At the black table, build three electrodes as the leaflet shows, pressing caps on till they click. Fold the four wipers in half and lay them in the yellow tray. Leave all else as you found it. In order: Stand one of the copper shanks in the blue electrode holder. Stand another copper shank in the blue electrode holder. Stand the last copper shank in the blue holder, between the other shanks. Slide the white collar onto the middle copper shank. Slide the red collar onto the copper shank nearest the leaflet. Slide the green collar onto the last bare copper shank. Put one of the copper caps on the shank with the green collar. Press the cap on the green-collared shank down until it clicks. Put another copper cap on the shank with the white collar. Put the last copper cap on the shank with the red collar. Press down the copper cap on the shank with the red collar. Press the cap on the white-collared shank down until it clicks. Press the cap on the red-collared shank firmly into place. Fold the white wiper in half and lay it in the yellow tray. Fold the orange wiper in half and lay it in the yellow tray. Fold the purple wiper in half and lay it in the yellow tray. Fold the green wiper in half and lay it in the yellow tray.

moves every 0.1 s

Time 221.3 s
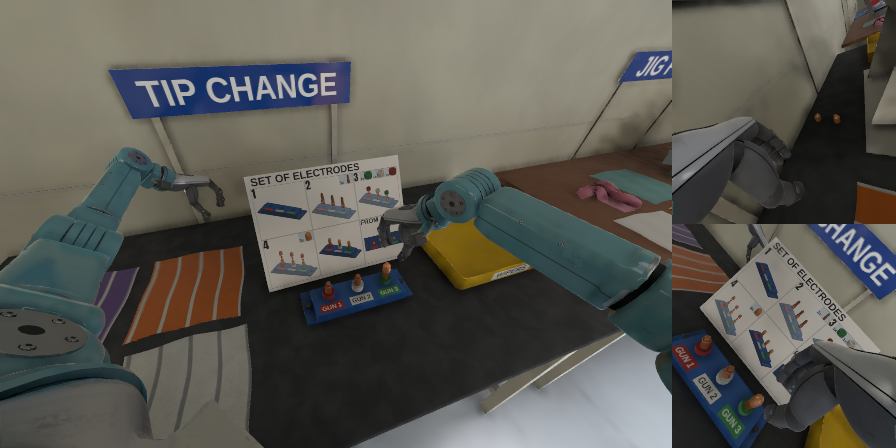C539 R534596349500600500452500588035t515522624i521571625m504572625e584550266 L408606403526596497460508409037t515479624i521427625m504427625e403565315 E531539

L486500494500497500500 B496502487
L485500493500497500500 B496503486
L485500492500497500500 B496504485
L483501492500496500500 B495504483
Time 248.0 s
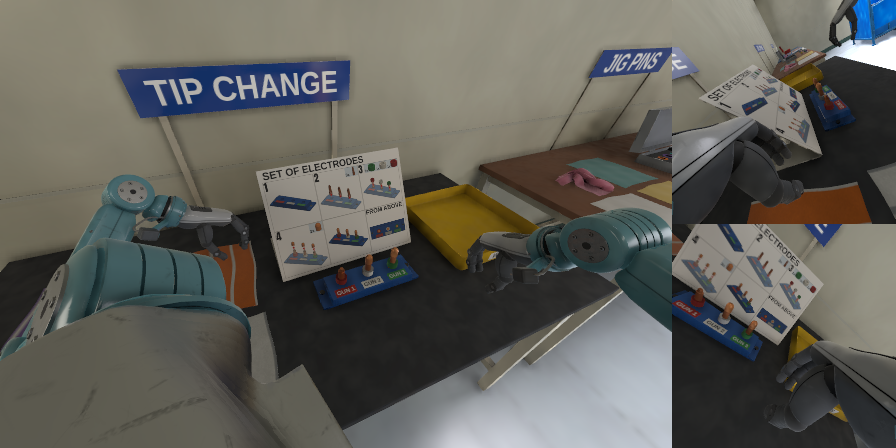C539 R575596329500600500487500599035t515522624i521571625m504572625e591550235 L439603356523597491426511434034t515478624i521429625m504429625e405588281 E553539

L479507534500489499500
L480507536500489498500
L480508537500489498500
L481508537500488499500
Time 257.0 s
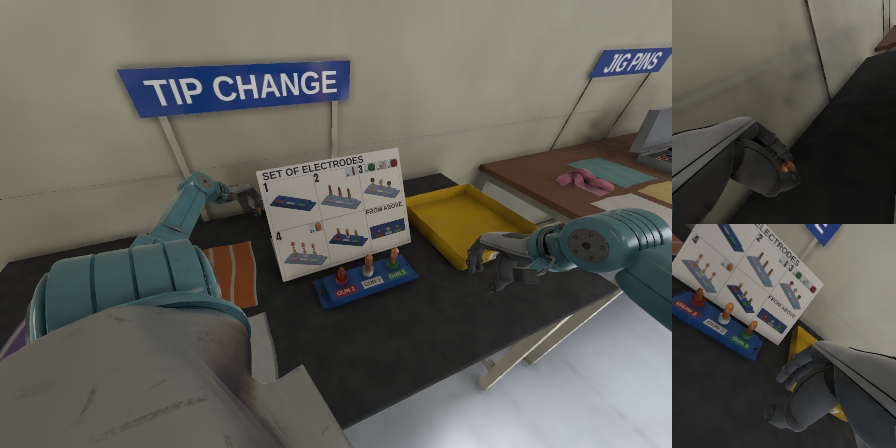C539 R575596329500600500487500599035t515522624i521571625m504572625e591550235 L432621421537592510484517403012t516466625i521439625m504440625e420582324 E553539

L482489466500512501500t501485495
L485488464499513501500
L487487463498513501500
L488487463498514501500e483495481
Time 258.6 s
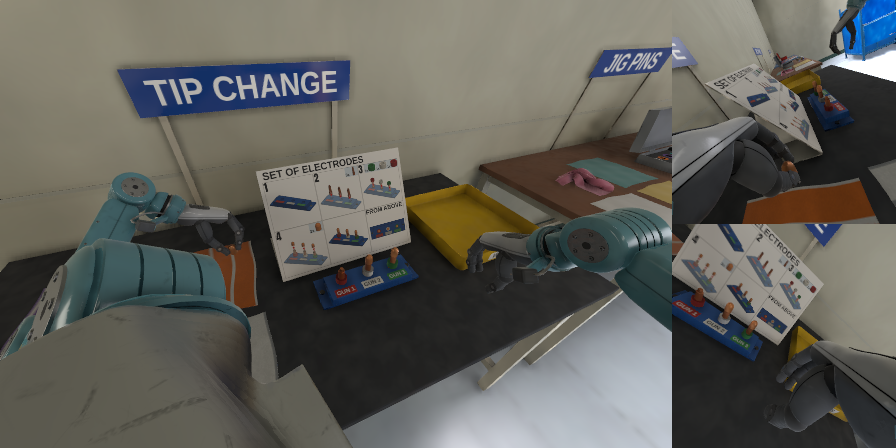C539 R575596329500600500487500599035t515522624i521571625m504572625e591550235 L438605357527594482421511440011t516466624i522439625m504440625e404587288 E553539

L525495470498512500500
L529496477498509499500
L533497484499507499500
L538497491499505499500
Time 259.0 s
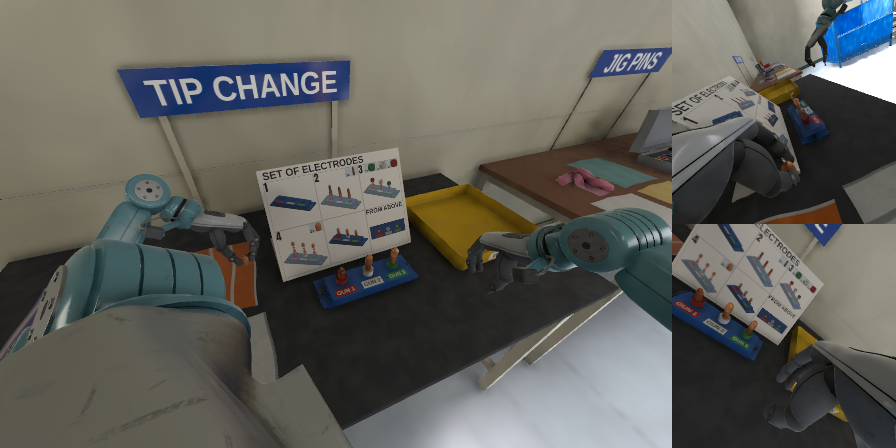C539 R575596329500600500487500599035t515522624i521571625m504572625e591550235 L451603348525594477414511450011t516466624i522439625m504440625e405588285 E553539

L541498497499504499500
L542499500500503499500t501491497i499506498m500504498
L543499501500503499500t501489497
L543498501500503500500t501487496i499508498m500505498
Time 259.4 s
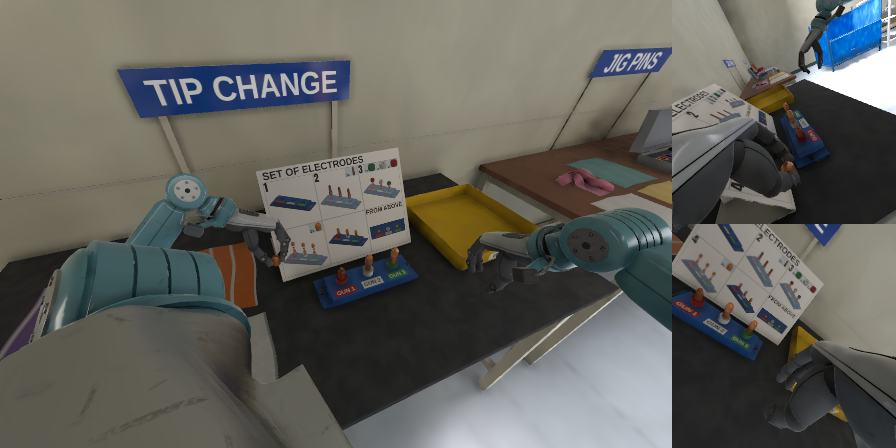C539 R575596329500600500487500599035t515522624i521571625m504572625e591550235 L469602347524594475412511455012t515466624i521439625m504440624e408590291 E553539

L543498501500503500500t502485495i499509497m501505498
L542499502500502499500
L542500503500501499500t502485495i499510497m501506498
L542500504
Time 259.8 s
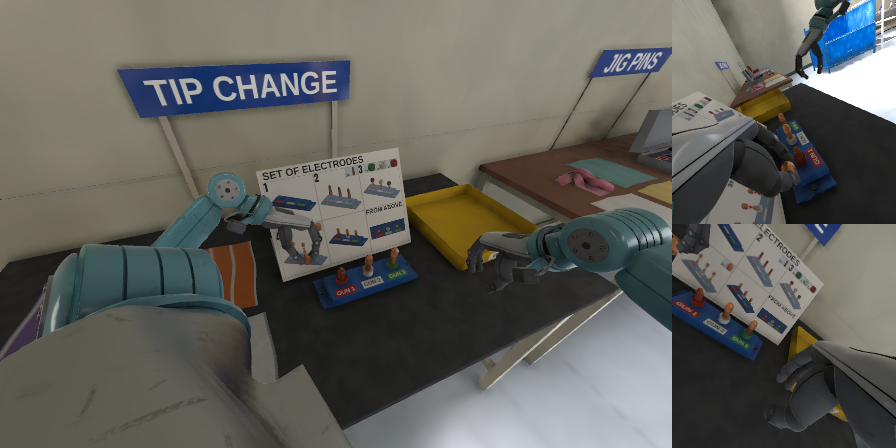C539 R575596329500600500487500599035t515522624i521571625m504572625e591550235 L487602348523594474410510457011t516466624i521439625m504440625e411590301 E553539

L542500505
L538500506
L532501505
L523505504
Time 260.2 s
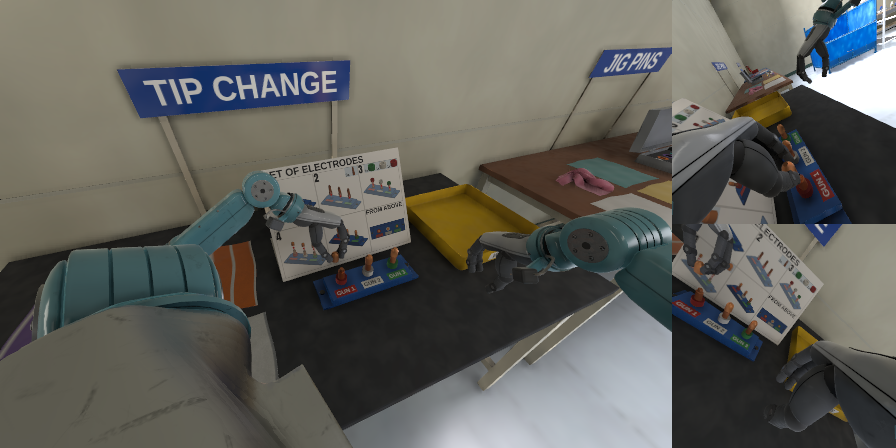C539 R575596329500600500487500599035t515522624i521571625m504572625e591550235 L502603350523594474410510457011t516466624i521439625m504440625e416588312 E553539

L514509503500500499500
L506510501
L502509500t500489497i500506498m500505498
L500507500
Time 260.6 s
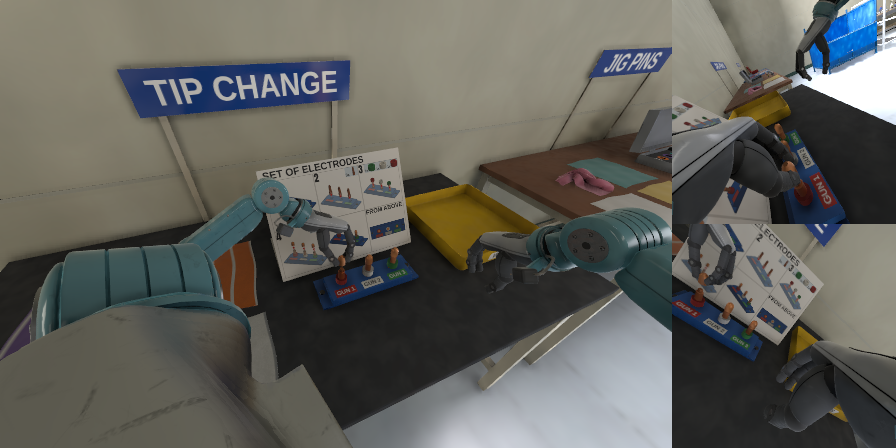C539 R575596329500600500487500599035t515522624i521571625m504572625e591550235 L505607351524594474410511457011t516466625i521439625m504440625e418589313 E553539

hold
hold
hold
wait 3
L500502500500500501500
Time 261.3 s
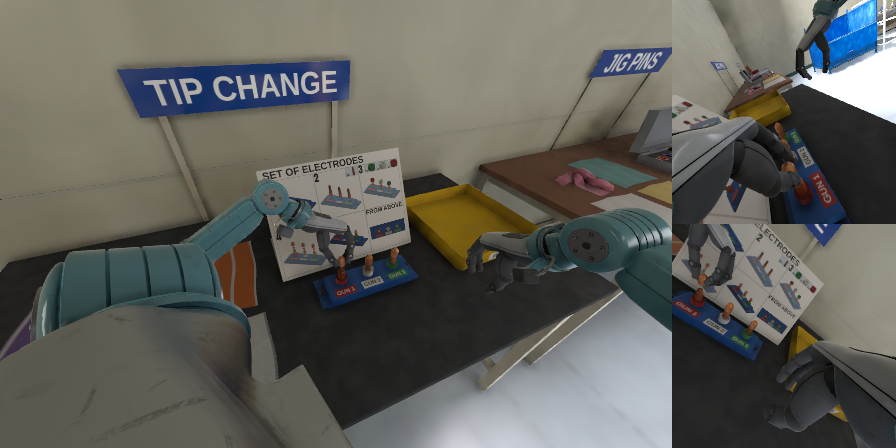C539 R575596329500600500487500599035t515522624i521571625m504572625e591550235 L505607351524594474410511457012t516467625i521439625m504440625e418590313 E553539

L501505500
L501507499500500502500
L501506499
L500503500500500501500
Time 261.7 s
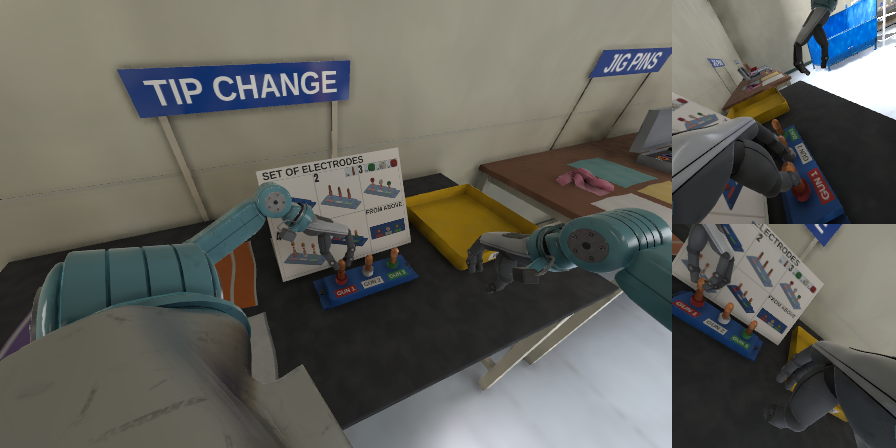C539 R575596329500600500487500599035t515522624i521571625m504572625e591550235 L505610351522594474410509457012t516467625i521439625m504440625e418590313 E553539

L500501500
hold
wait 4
L500501500
L500502500
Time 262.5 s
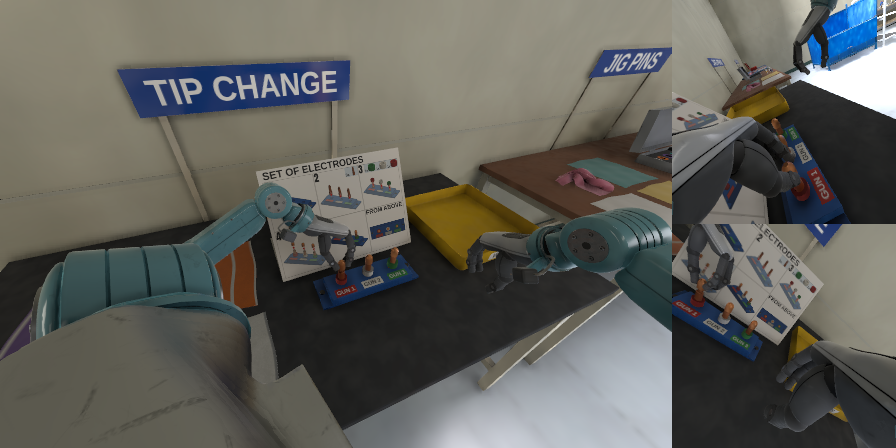C539 R575596329500600500487500599035t515522624i521571625m504572625e591550235 L505610351521594474410509457012t516467625i521439625m504440625e418590313 E553539

L500502500
L500503500
L500503500
L500503500
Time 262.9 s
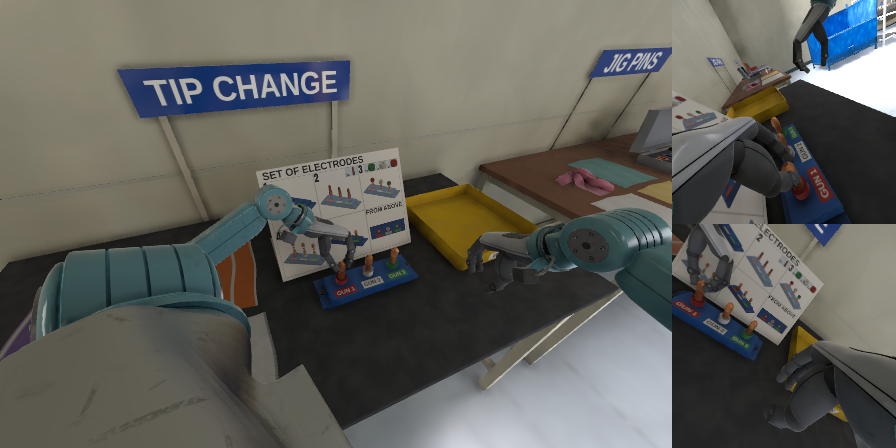C539 R575596329500600500487500599035t515522624i521571625m504572625e591550235 L505611351522594474410509457012t516467625i521439625m504440625e418590313 E553539

L500503500
L500503500
L500503500
hold
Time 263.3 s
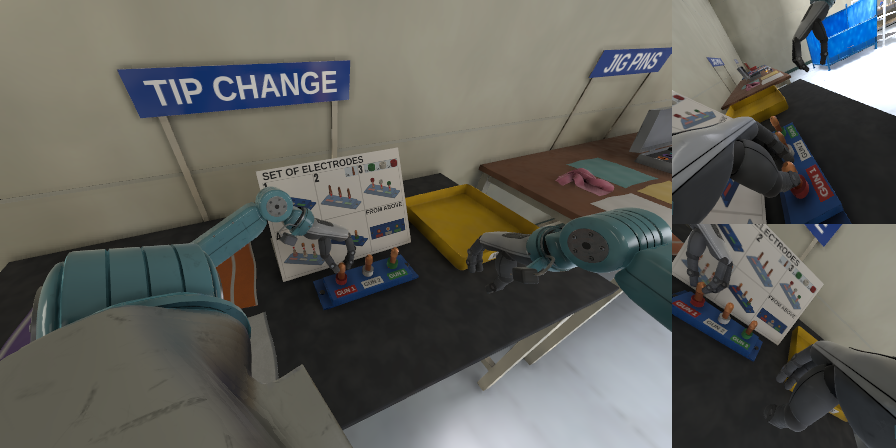C539 R575596329500600500487500599035t515522624i521571625m504572625e591550235 L505612351522594474410509457011t516467625i521439625m504440625e418590312 E553539

hold
L500501500499500500500t500487496i500507497m500505497
Lt501486495i499508497m500506497
Lt501484495i499509497
L500501500
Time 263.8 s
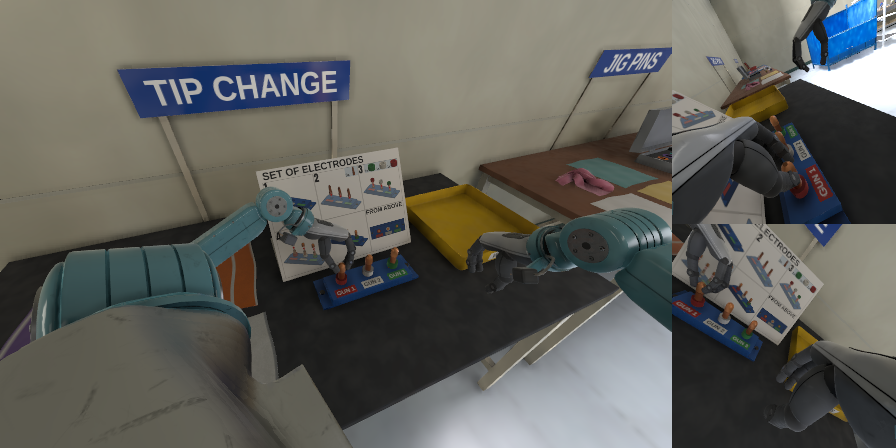C539 R575596329500600500487500599035t515522624i521571625m504572625e591550235 L505612350522594473410509457011t516466624i521440625m504441624e418590312 E553539

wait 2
Lt500492498i500505499m500503499
Lt500501500i500501500m500501500
Li500499500m500499500
Lt500501500i500498500m500498500
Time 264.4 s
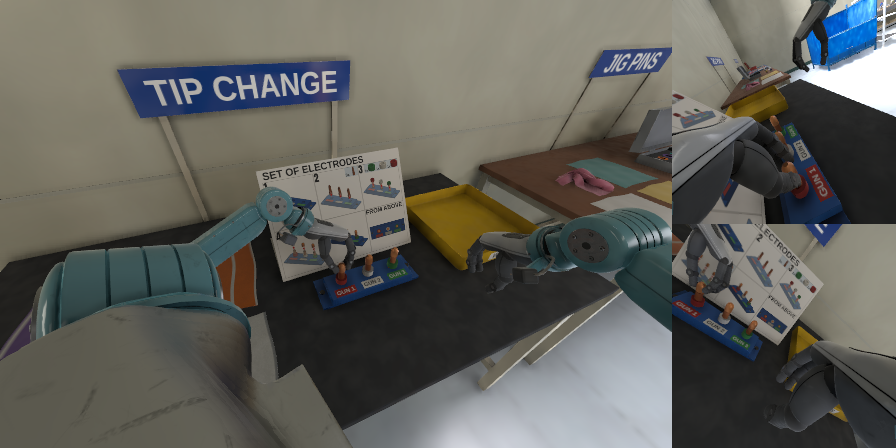C539 R575596329500600500487500599035t515522624i521571625m504572625e591550235 L505612351522594474410509457014t516468625i521438625m504440624e418590312 E553539

Lt500501500i500497500m500497500
Lt500502500i500497500m500497500
Lt500510500i500492500m500492501
Lt500508500i500494500
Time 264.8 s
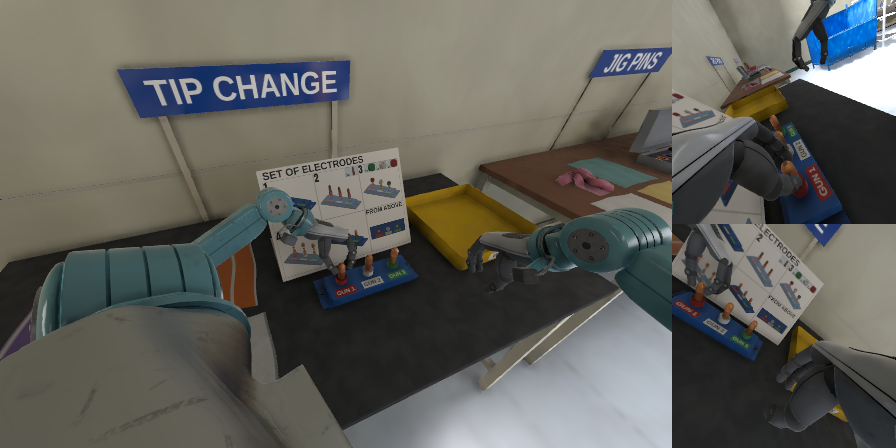C539 R575596329500600500487500599035t515522624i521571625m504572625e591550235 L505613350522594473410509457025t516473625i521433625m504434625e418591312 E553539

hold
hold
hold
hold
Lm501499500
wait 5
L500499500
L500496500
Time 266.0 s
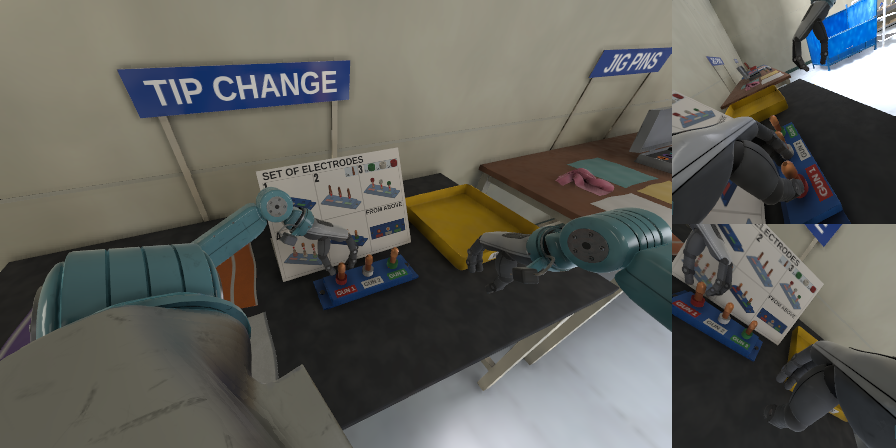C539 R575596329500600500487500599035t515522624i521571625m504572625e591550235 L505613350522594473410509457032t515477625i521430625m504430625e418590312 E553539

L500492500
L500489500
L500487500
L500485500
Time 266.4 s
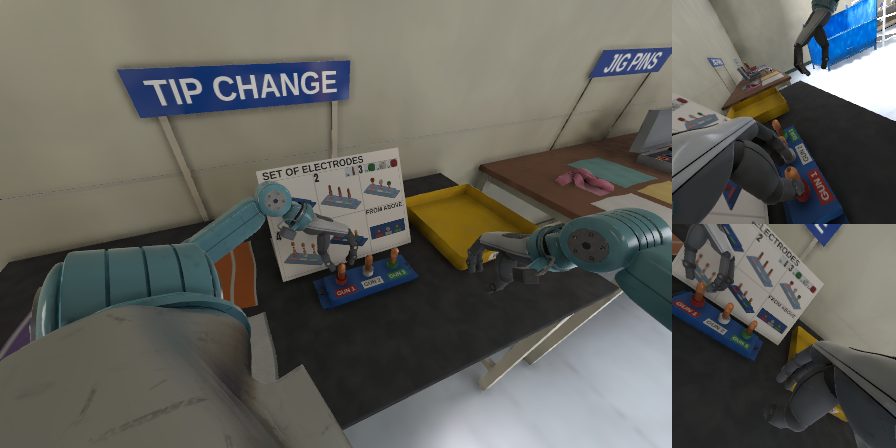C539 R575596329500600500487500599035t515522624i521571625m504572625e591550235 L505608350522594473410509457032t515477625i521430625m504430625e418589314 E553539

L500486500502500500500
L500491500504500499500
L499495500505501497500
L499498499506501497500
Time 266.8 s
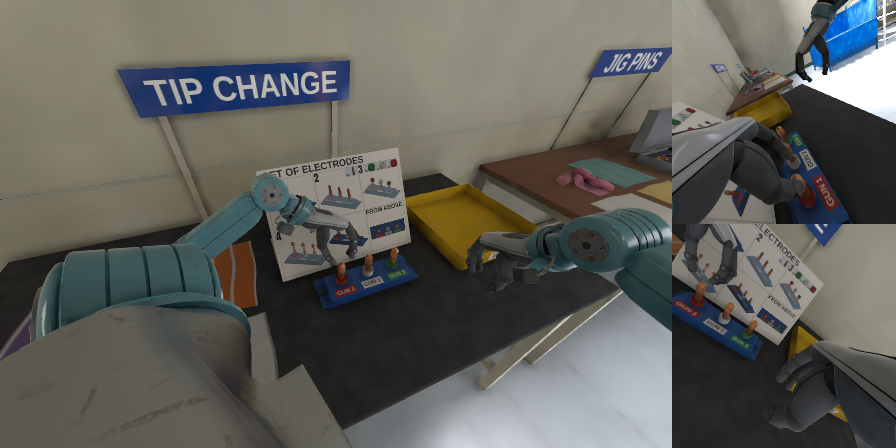C539 R575596329500600500487500599035t515522624i521571625m504572625e591550235 L505604351523595478410512458032t515477625i521430625m504430625e418589314 E553539

L499499499507501497500
L500499500507500497500
L500499500506500497500
L499498500506501497500
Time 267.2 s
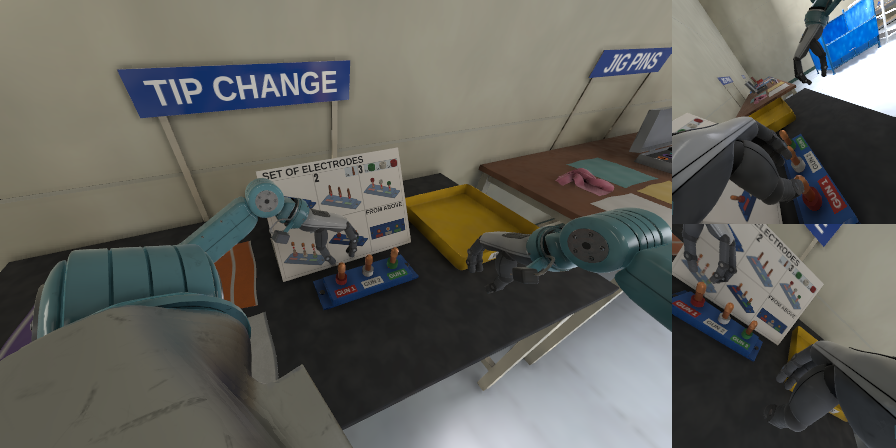C539 R575596329500600500487500599035t515522624i521571625m504572625e591550235 L505603351527595486410519460032t515477625i521430625m504430625e417591310 E553539

L499498500507501497500
L499499499507501497500
L500500499506501498500
L500499500505500498500
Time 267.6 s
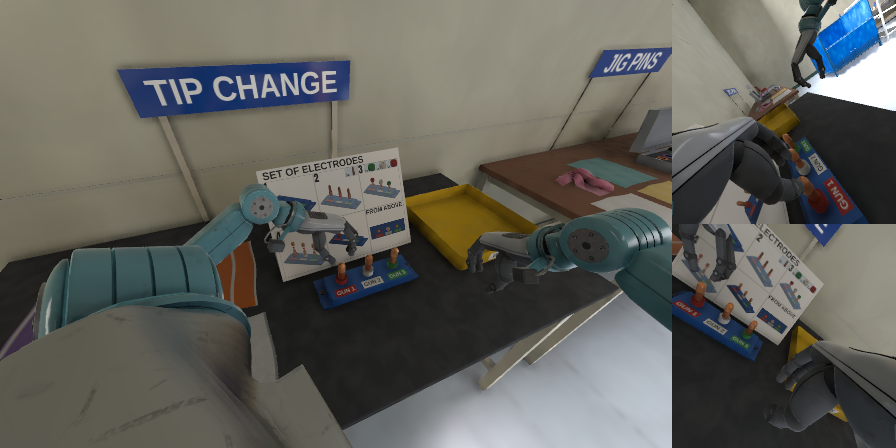C539 R575596329500600500487500599035t515522624i521571625m504572625e591550235 L505603351531595496411528464032t515477625i521430625m504430625e416593306 E553539

L500499500505500498500
L500499500504501498500
L500500500503501499500
L499500500502500499500
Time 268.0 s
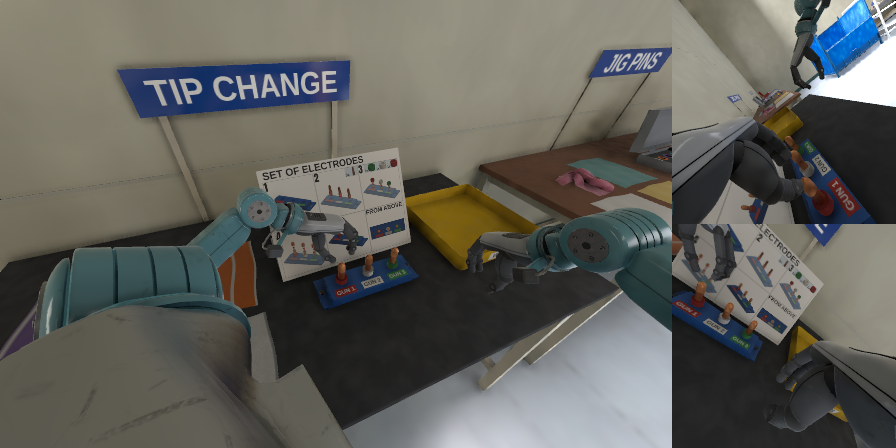C539 R575596329500600500487500599035t515522624i521571625m504572625e591550235 L505602351533594501411532466032t515477625i521430625m504430625e416594303 E553539

hold
L500500500
hold
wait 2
Lt504498500i500496500
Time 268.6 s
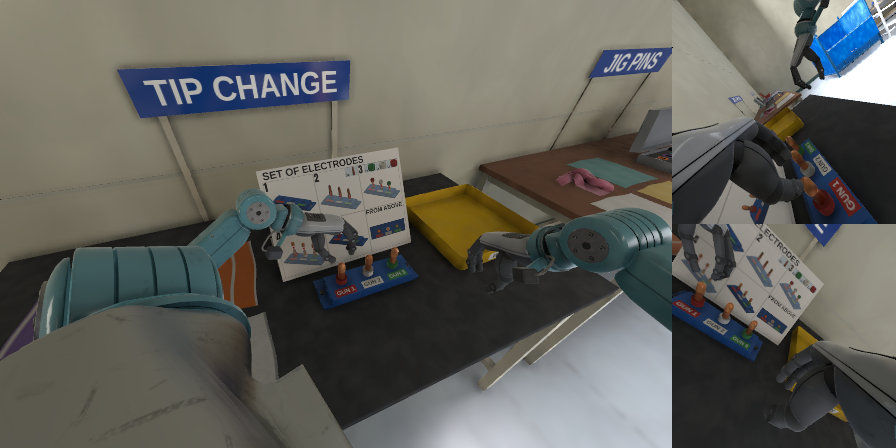C539 R575596329500600500487500599035t515522624i521571625m504572625e591550235 L505602351534594503412533467032t515477625i521430625m504430625e416594302 E553539

Lt528484497i501477500m499488503
Lt547465485i503454493m499457501
Lt547447468i505437476m500439492
Lt522439457m501437479
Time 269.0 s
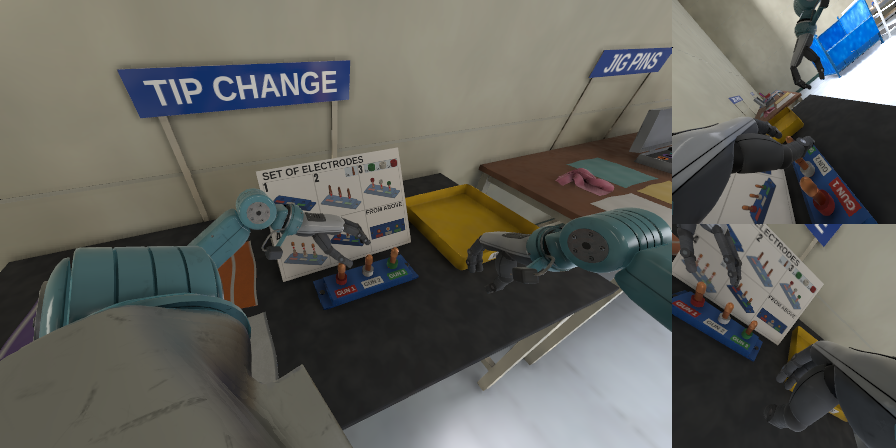C539 R575596329500600500487500599035t515522624i521571625m504572625e591550235 L505602351534594503412533467045t568437605i525375614m504380625e416594302 E553539

Lt495449461i502475482m501457476
Li501492492
Lt491490492i499501501m500494494
Lt497505504i494522517m499519513
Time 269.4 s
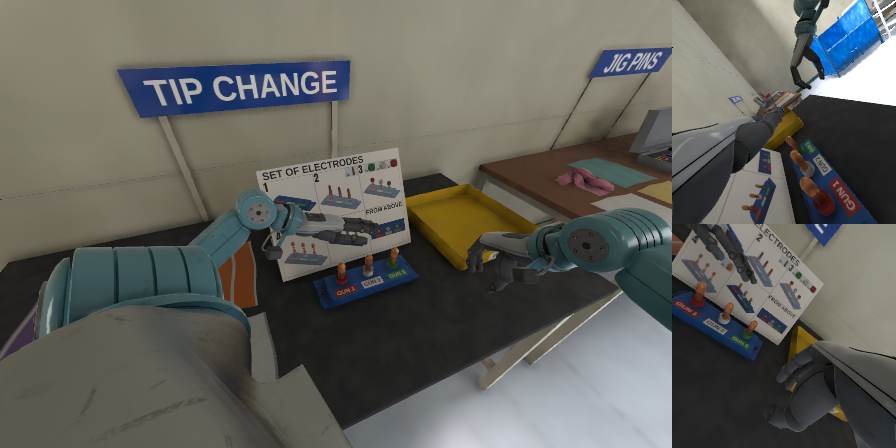C539 R575596329500600500487500599035t515522624i521571625m504572625e591550235 L505602351534594503412533467027t559398575i526362603m504350605e416594302 E553539

Lt495521512i490555527m499567519
Lt484535513i493579520m501599488
Lt472544503i497569507m502582459
Lt471537496m503542451
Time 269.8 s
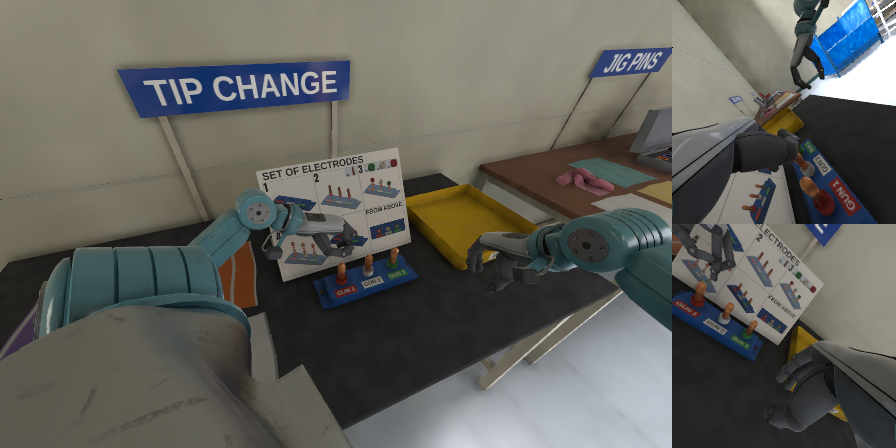C539 R575596329500600500487500599035t515522624i521571625m504572625e591550235 L505602351534594503412533467000t538436587i517442627m505452591e416594302 E553539

Lt480525494
Lt489513497
Lt494505497i501504499
L500501500t497502498i500502500
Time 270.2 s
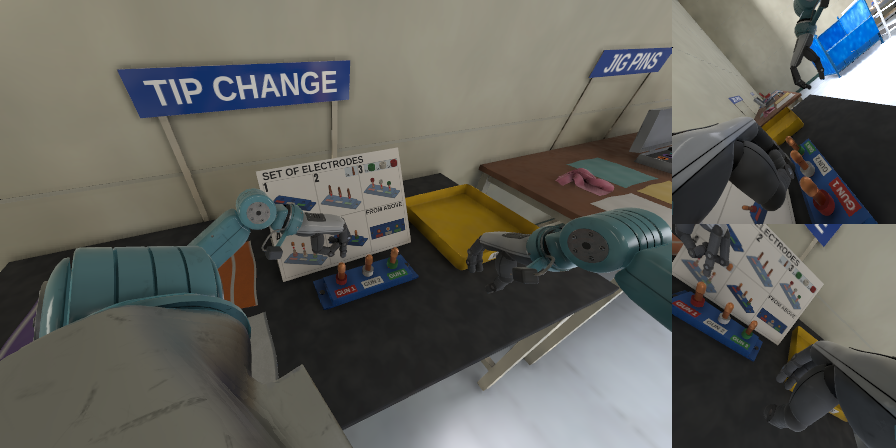C539 R575596329500600500487500599035t515522624i521571625m504572625e591550235 L505602351534594503412533467000t522455582i517451625m506457574e416594302 E553539

L500503500i500502499
L500506500t499501498
L500508500
L500508500
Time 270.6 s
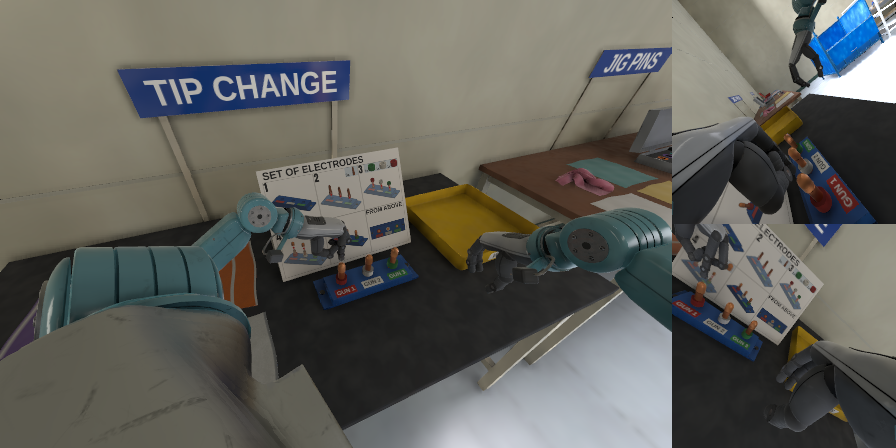C539 R575596329500600500487500599035t515522624i521571625m504572625e591550235 L505605351534594502412533467000t521457581i518455624m506457574e416595301 E553539

L500507499
L500504499i500498501
hold
hold
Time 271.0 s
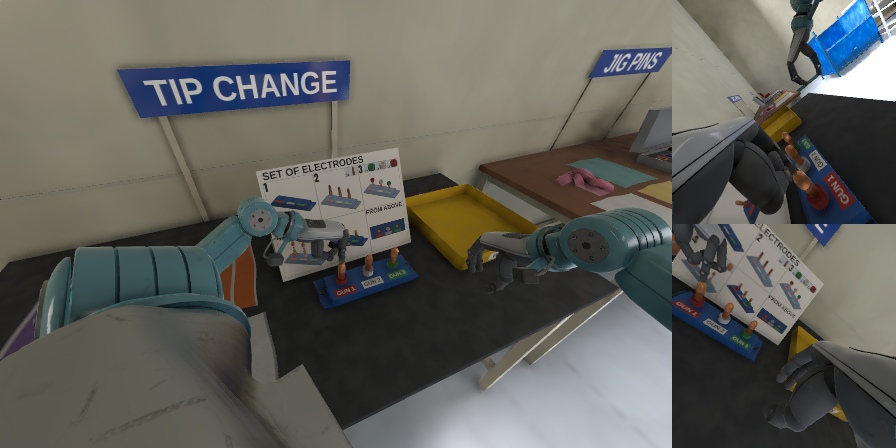C539 R575596329500600500487500599035t515522624i521571625m504572625e591550235 L505607351534594503412533467000t521456580i518453624m506457574e416595300 E553539

Li499498501
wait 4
L500501501
L500502501
L500503500
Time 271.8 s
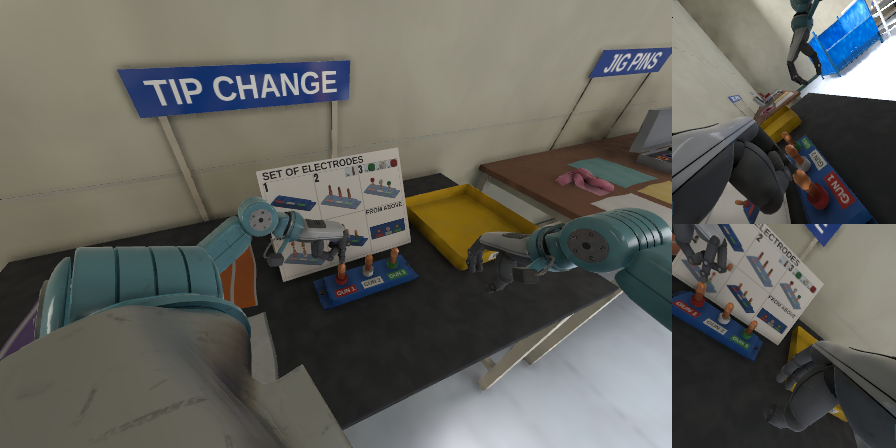C539 R575596329500600500487500599035t515522624i521571625m504572625e591550235 L505607351534594503412533467000t521456580i517453624m506457574e416595300 E553539

L500504500
L500505500
L500505500
L500506500500500500500
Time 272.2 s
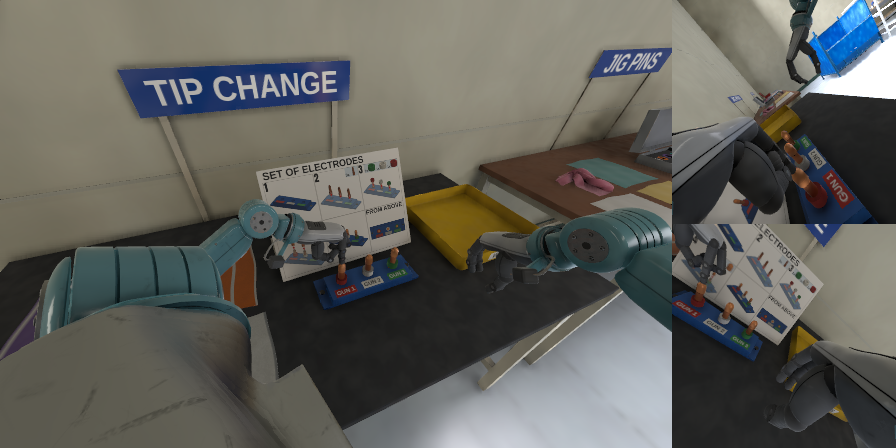C539 R575596329500600500487500599035t515522624i521571625m504572625e591550235 L505608351534594503412533467000t521456580i517453624m506457574e417596300 E553539

L500507500
L500509499
L500510499i500498501
hold
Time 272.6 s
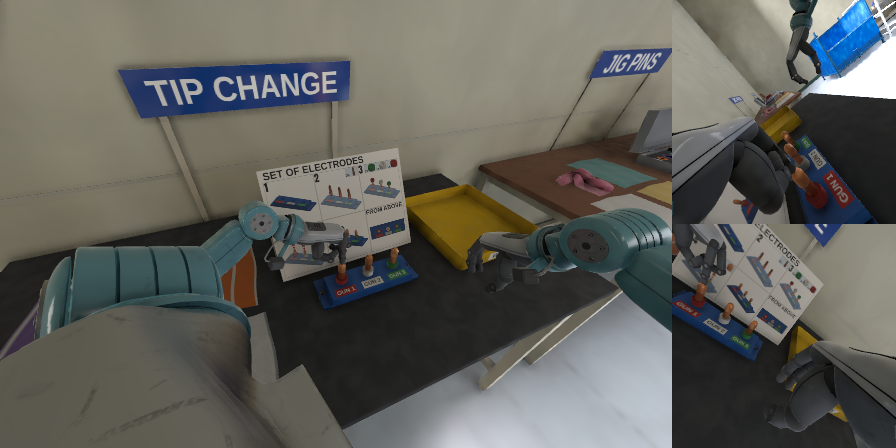C539 R575596330500600500487500599035t515522624i521571625m504572625e591550235 L505608352535594504412534467000t521456580i517453624m506457574e417596299 E553539

L499510500i500498501
hold
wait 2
Li499498500
L500511500
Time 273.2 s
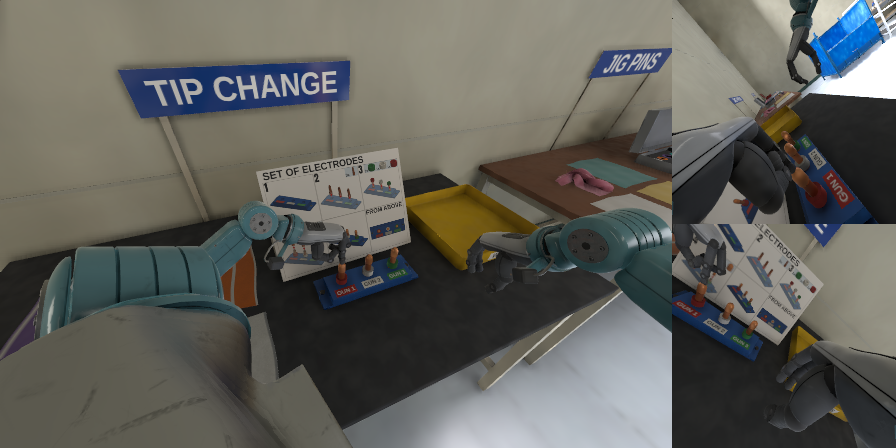C539 R575596330500600500487500599035t515522624i521571625m504572625e591550235 L505608352535594504412534467000t521456580i517453624m506457574e417596299 E553539

L500513499
L500514499
L499515499i499498501
L499517499i499497501
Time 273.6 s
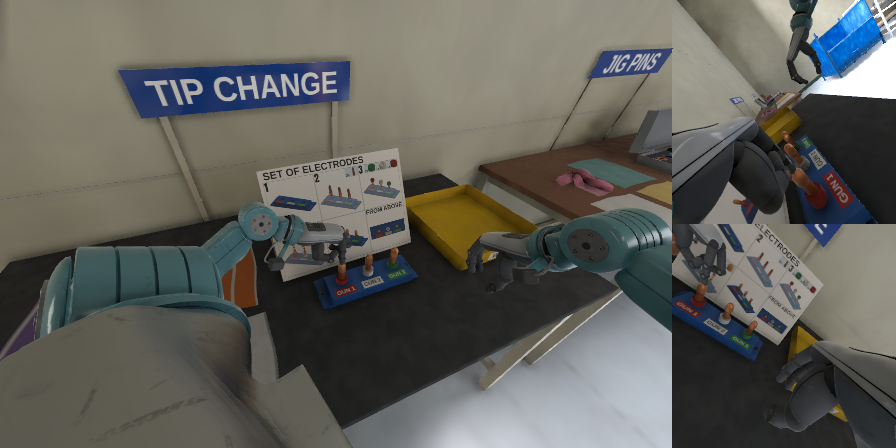C539 R575596330500600500487500599035t515522624i521571625m504572625e592550235 L505608352536593504412535467000t521456580i517452625m506457574e417596299 E553539

Li499496501
L499518499
hold
Li499499500
Li500501500
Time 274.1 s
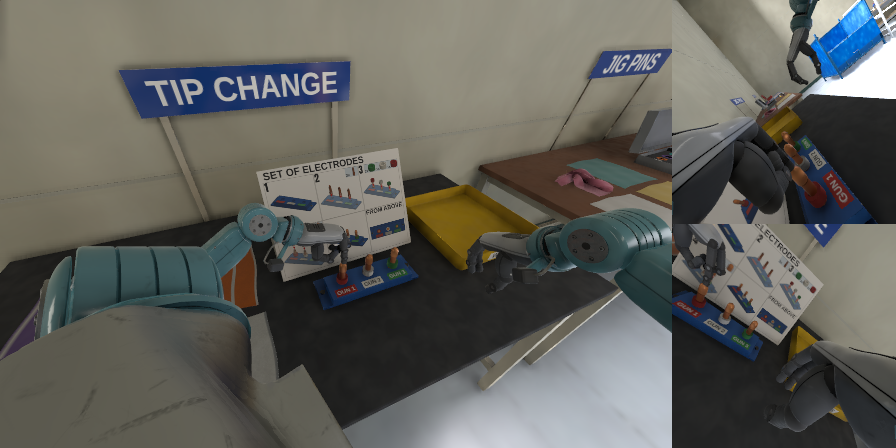C539 R575596330500600500487500599035t515522624i521571625m504572625e592550235 L505609352536593504413536467000t521456580i517448625m506457574e417597298 E553539

Li500502500
hold
hold
L500514500i500502499
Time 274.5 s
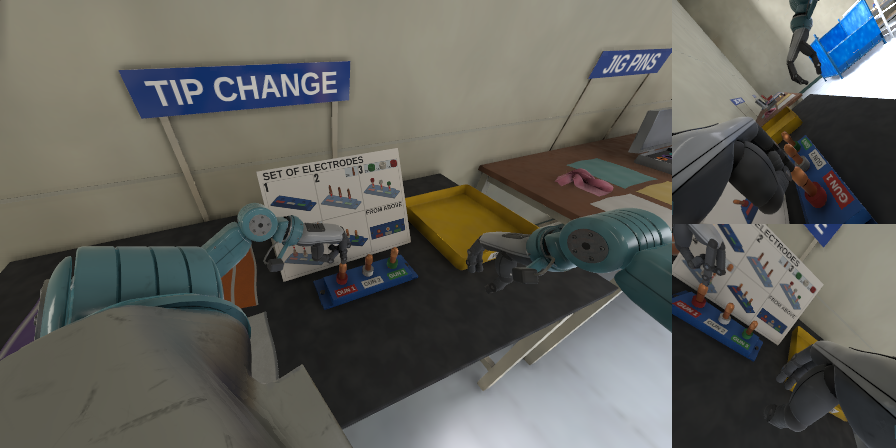C539 R575596330500600500487500599035t515522624i521571625m504572625e592550235 L505608352536593504413536467000t521456580i517449625m506457574e417597298 E553539

L500511500
L500507501i500503499
L500503500i501505499
L500500500
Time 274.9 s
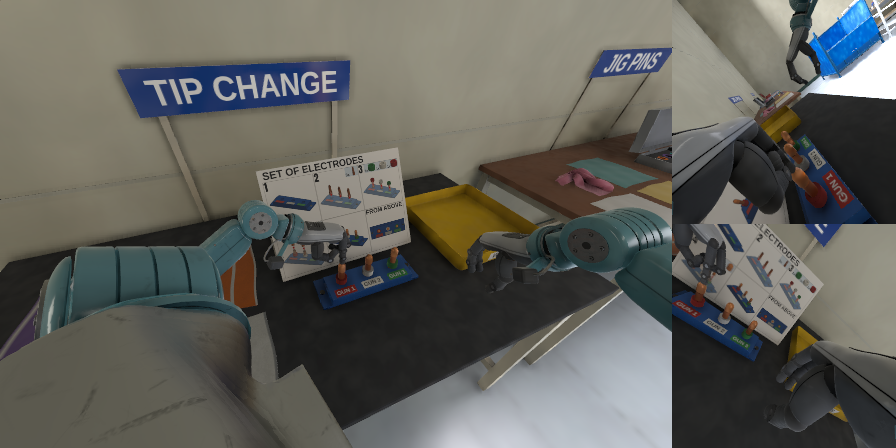C539 R575596329500600500487500599035t515522624i521571625m504572625e591550235 L505608351535594503412534467000t521456580i517453624m506457574e416596299 E553539

L500496500i500504499
L500494500i500501500
L500494500i500499500
L500494500i500497501
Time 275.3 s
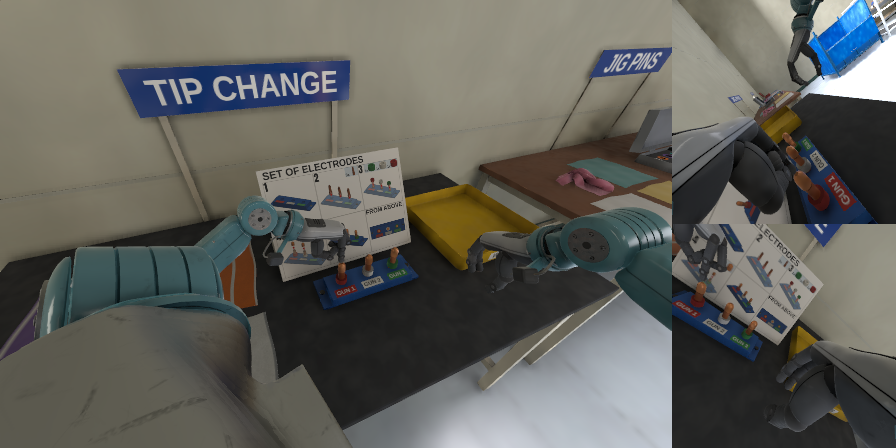C539 R575596329500600500487500599035t515522624i521571625m504572625e591550235 L505606351534594503412533467000t521456580i518455623m506457574e416595300 E553539

L500495500i500498501
L500497500i500498501
Li499498501
hold
hold
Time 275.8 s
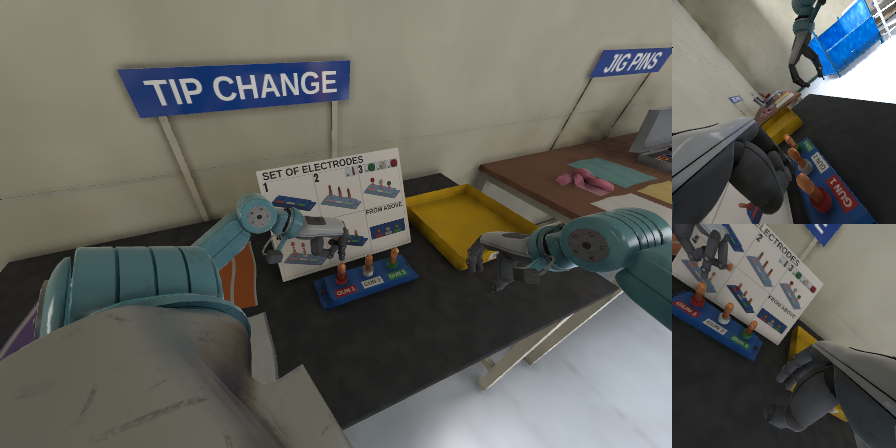C539 R575596329500600500487500599035t515522624i521571625m504572625e591550235 L505604351534594503412533467000t521456580i517453624m506457574e416595301 E553539

hold
L503500501
L506500503
L508499504500500501500
L510499504
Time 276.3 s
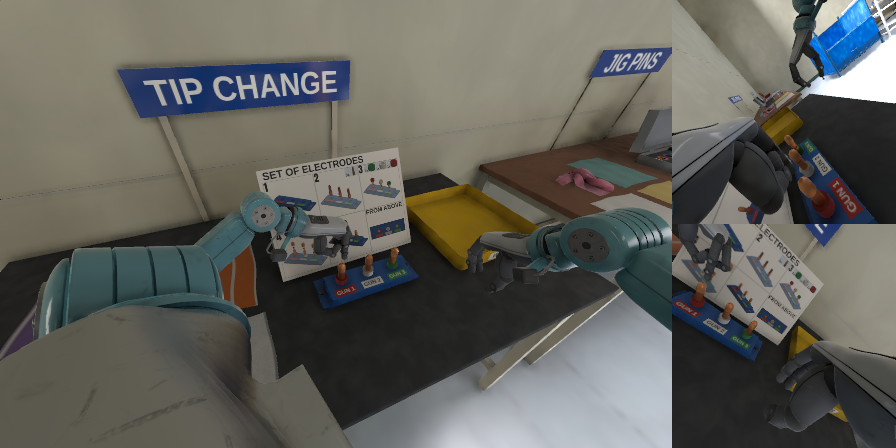C539 R575596329500600500487500599035t515522624i521571625m504572625e591550235 L507604352534594503412533467000t521456580i517454624m506457574e417595304 E553539

L513498504500500501500
L514498505500500501500
L516498506500500502500
L517499507
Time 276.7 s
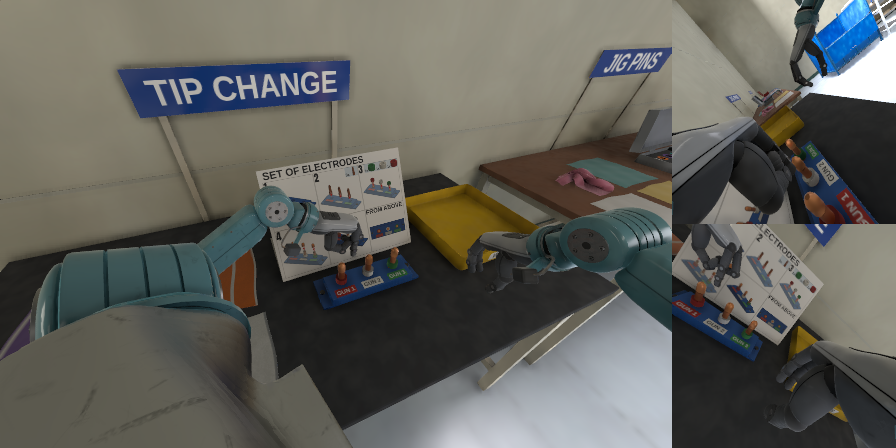C539 R575596329500600500487500599035t515522624i521571625m504572625e591550235 L513604354532595502411531467000t521456580i517454624m506457574e421594311 E553539

L518499507500500501500
L517500506500500501500
L515502506
L513504505
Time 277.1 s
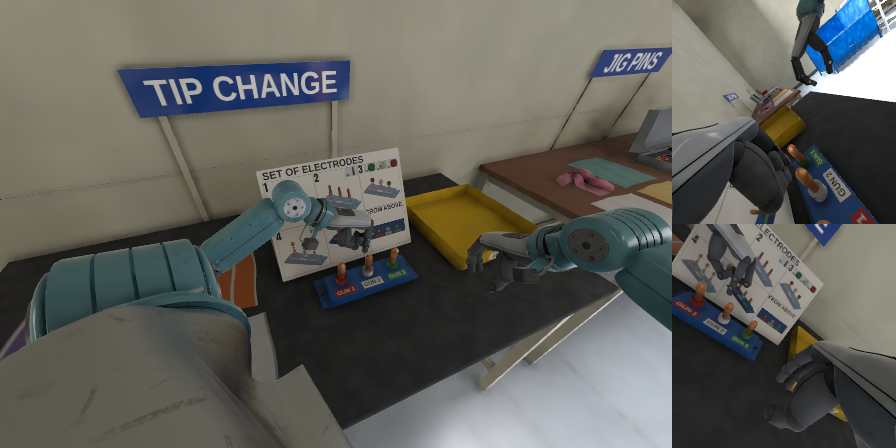C539 R575596329500600500487500599035t515522624i521571625m504572625e591550235 L520604357530595502410529467000t521456580i517454624m506457574e425593317 E553539

L509505503
L506506502
L503506501
L501505500
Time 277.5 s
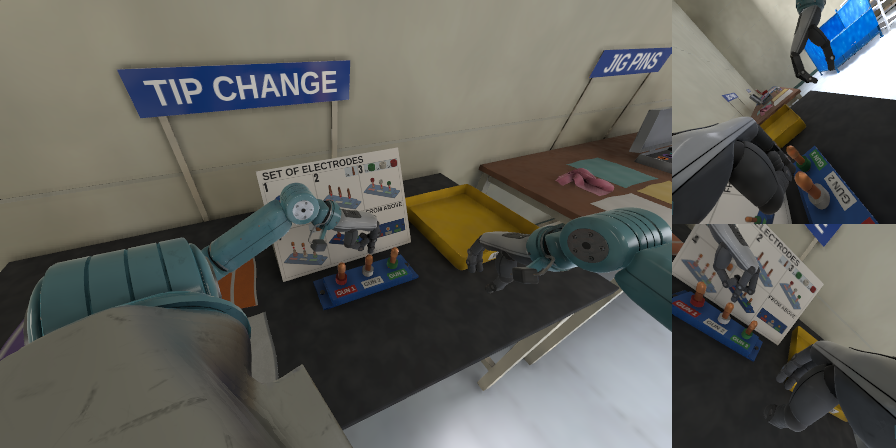C539 R575596329500600500487500599035t515522624i521571625m504572625e591550235 L523606358530595502410529467000t521456580i517454624m506457574e427593319 E553539

hold
L499501500
hold
hold
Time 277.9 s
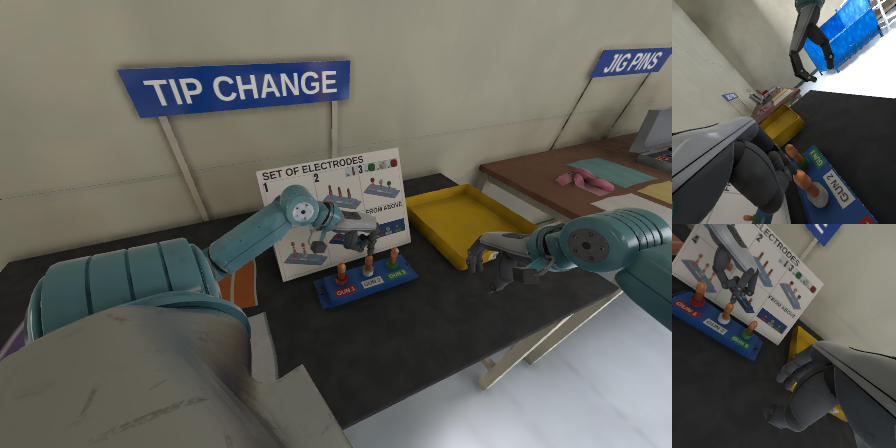C539 R575596329500600500487500599035t515522624i521571625m504572625e591550235 L522607358530595502410529467000t521456580i517454624m506457574e427594318 E553539

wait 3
L500501500
L500503500
L500504500
L500504500
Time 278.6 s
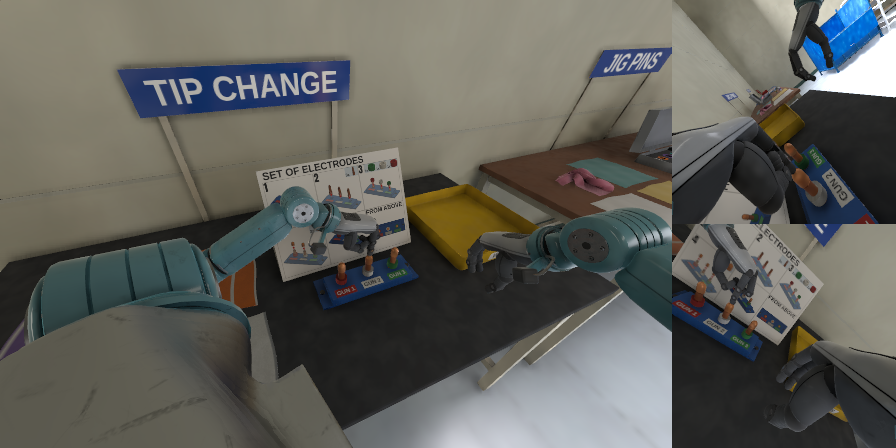C539 R575596329500600500487500599035t515522624i521571625m504572625e591550235 L522608358530595503410529467000t521456580i517454624m506457574e427594318 E553539

L500504500
L500505500
L500507500i500498501
L499508499
